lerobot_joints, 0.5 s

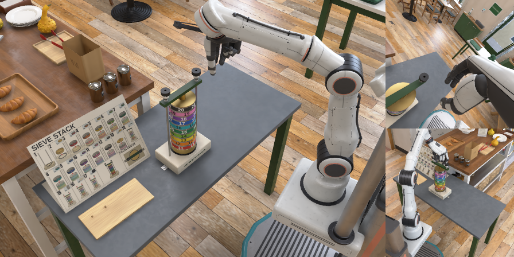R joints -19 4 73 -87 132 39, 538 26 482, 1 1 -100, 21 -98 0, 42, tips 21 34 177, 33 98 178, 9 98 178, -14 57 94, -30 55 85. Torso joints 429. Base. Camera 7 1006 1303, 38 -59 -72, -84 -54 0
{"j1.pos": -19.4, "j2.pos": 3.7, "j3.pos": 72.7, "j4.pos": -86.5, "j5.pos": 132.4, "j6.pos": 39.4, "grip.pos": 31, "thumb_x.pos": 20.6, "thumb_y.pos": 34.3, "thumb_z.pos": 176.9, "index_x.pos": 33.3, "index_y.pos": 98.1, "index_z.pos": 178.2, "middle_x.pos": 9.0, "middle_y.pos": 97.9, "middle_z.pos": 177.8, "ring_x.pos": -13.7, "ring_y.pos": 57.3, "ring_z.pos": 93.7, "little_x.pos": -30.0, "little_y.pos": 55.4, "little_z.pos": 84.7, "t1.pos": 428.8, "forward.pos": 0.0, "left.pos": 0.0, "turn_left.pos": 0.0}

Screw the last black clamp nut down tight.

{"done": true}
